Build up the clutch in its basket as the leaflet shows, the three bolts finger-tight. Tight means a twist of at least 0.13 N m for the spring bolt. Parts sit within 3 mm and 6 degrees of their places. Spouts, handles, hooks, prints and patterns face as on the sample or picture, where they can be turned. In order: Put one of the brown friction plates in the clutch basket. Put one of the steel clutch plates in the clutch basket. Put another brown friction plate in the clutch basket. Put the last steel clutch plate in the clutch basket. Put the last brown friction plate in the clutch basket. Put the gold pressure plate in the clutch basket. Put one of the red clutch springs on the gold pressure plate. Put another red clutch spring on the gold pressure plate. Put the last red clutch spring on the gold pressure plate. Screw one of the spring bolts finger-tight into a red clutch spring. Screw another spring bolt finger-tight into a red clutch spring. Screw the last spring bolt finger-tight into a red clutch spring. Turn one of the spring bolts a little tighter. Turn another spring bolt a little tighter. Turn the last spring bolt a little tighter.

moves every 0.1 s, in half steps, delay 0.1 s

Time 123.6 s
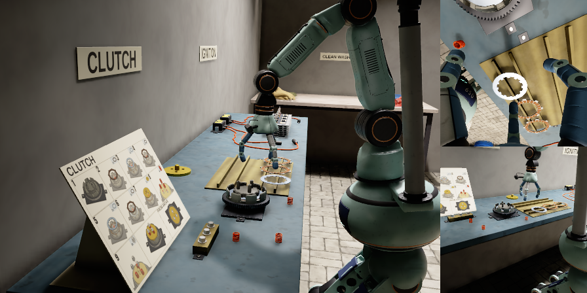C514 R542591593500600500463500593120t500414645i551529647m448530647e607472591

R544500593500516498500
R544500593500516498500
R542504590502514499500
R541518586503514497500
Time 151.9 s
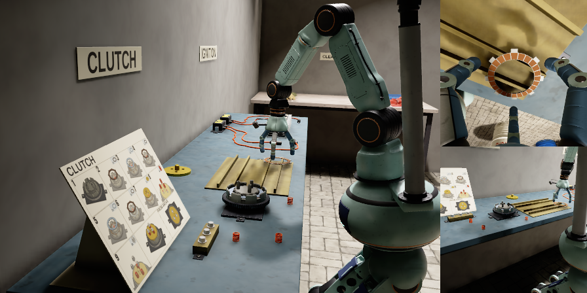C514 R561605663499600500525500597119t500437647i553530647m432539647e596480615

hold
hold
R498518500500500502500t500501500
R496534501
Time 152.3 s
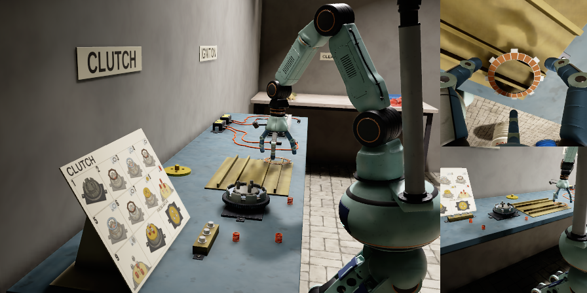C514 R561605663499600500525500597122t500438647i553530647m427542646e596480615

R498538501
R498530501
R500516500
hold
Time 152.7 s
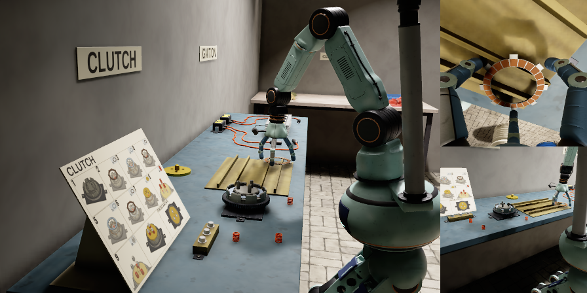C514 R560612663498600500525501597122t500439647i553530647m427542646e593483619

hold
hold
Rt500505500i496498500m499501499
hold
hold
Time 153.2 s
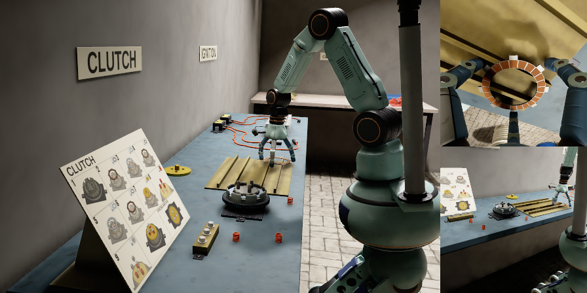C514 R560613663498600500525501597120t500441647i552530647m427542645e592483620

Rt500504500i496498500m500499500
Rm501499500
Rt500503500i497498500
Rt500503500i496498500
Rt500504500m503499501
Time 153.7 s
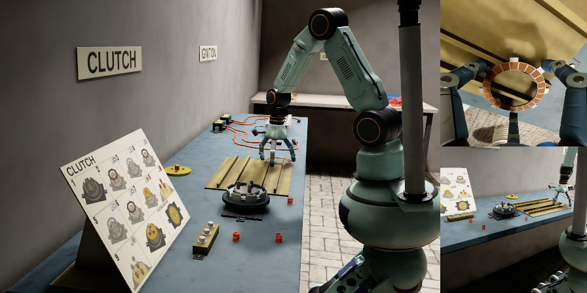C514 R560612663498600500525501597114t500445647i548528647m426543644e592483620

Rt500505500
Ri496498500
hold
Rt500504500
Rm503497502
Ri497497500
hold
Ri497496500m504498502
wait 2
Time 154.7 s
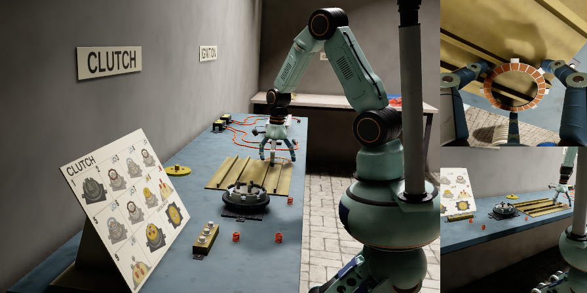C514 R560612663498600500525501597113t500447647i548527647m426543644e592483620

Ri496498500
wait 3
R500484500
R500470500
R500464500
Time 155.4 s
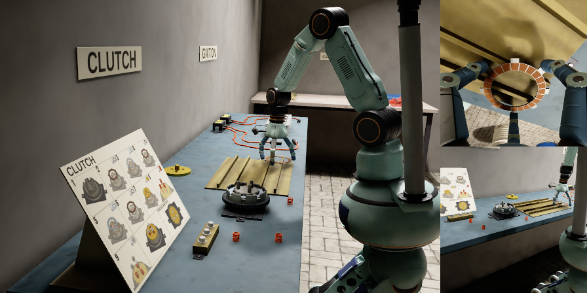C514 R560610663498600500525501597113t500447647i548527647m426543644e593482619

R500468500498500500500
R500482500
R500494500
R500500500
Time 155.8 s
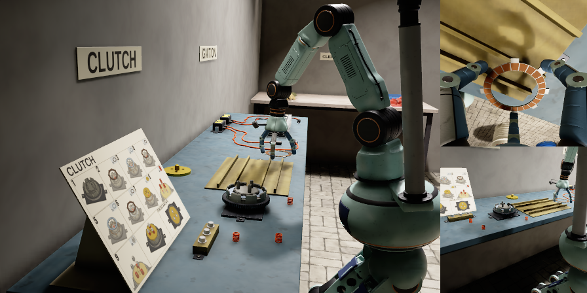C514 R560605663498600499525502597113t500447647i548527647m426543644e596480616

hold
R499500496
R493496478500498500500
R484492453500496500500
R476486428500494500500
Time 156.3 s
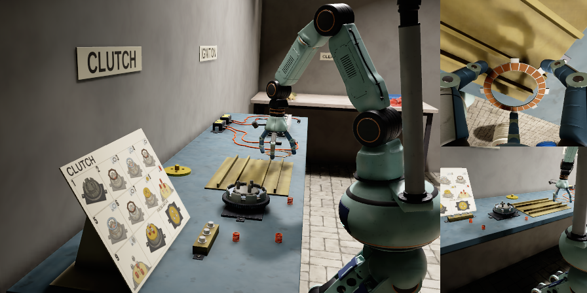C514 R560605661498600499525502597113t500447647i548527647m426543644e596480615

R470484411500492500500
R466482401500492500500
R463482397500492500500
R465482397500492500500
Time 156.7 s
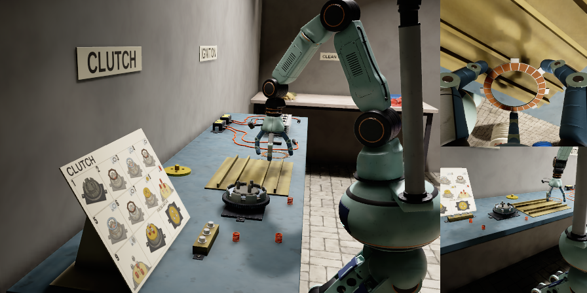C514 R554601643498600500520501598113t500447647i548527647m426543644e598476605

R465482397498492501500
R465482397498492501500
R463480397498492500500
R463482395498490500500
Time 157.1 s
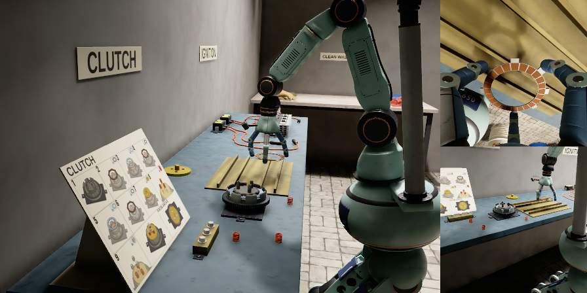C514 R546598621498600500514500599113t500447647i548527647m426543644e602474596

R463482395498490501500
R465484395498492501500
R465486397498492500500
R463490397498492500500
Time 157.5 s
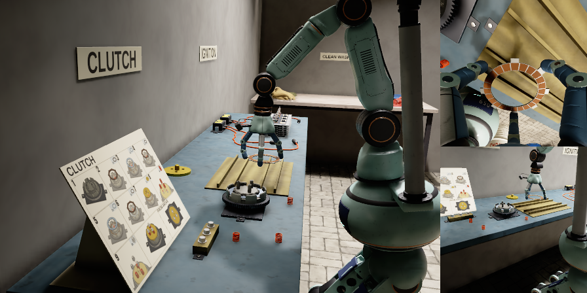C514 R538594598498600500507500600113t500447647i548527647m426543644e603473592

R463494395498492500500
R465496395498492500500
R465496395498492500500
R465498395498492501500
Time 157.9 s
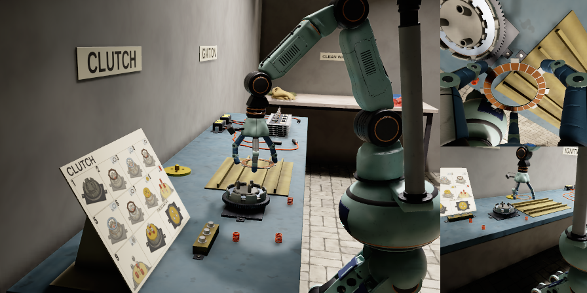C514 R531592575499600500501500600113t500447647i548527647m426543644e597475587

R464498399498492501500
R468502410
R475510424498498500500
R484520453
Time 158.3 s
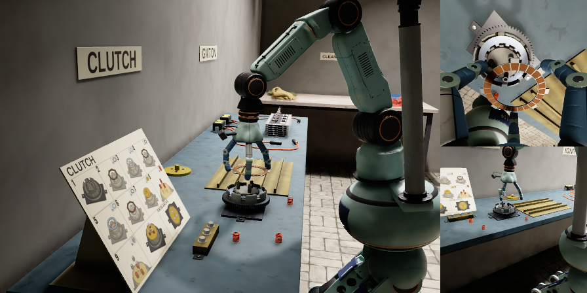C514 R523591554498600499496501600113t500447647i548527647m426543644e589479580

R491526477
R498518491
R500506498
hold
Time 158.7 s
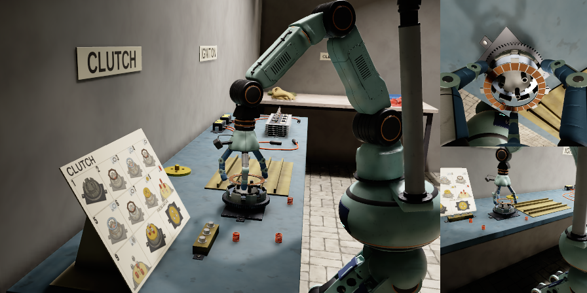C514 R521596547499600499495501600113t500447647i548527647m426543644e584482577

hold
R500510502
R500518502
R500522502
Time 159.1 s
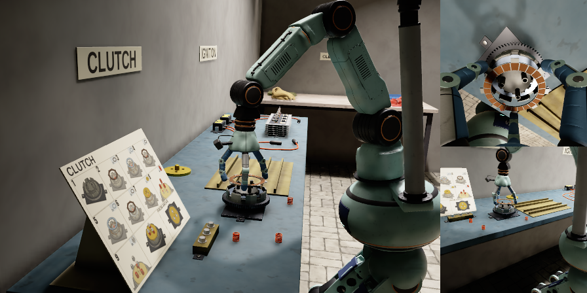C514 R521597547499600499495501600113t500447647i548527647m426543644e584482577

R500522500
R500520500
R500520500
R500520500
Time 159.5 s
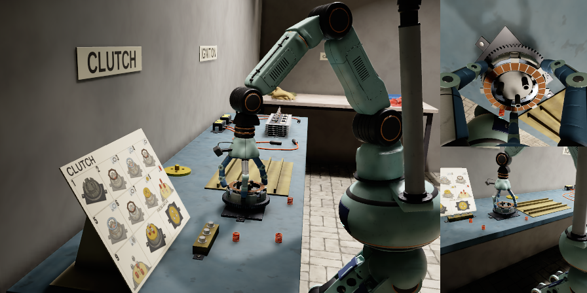C514 R521601547499600499495501600113t500447647i548527647m426543644e581484576

R500518500
hold
hold
hold
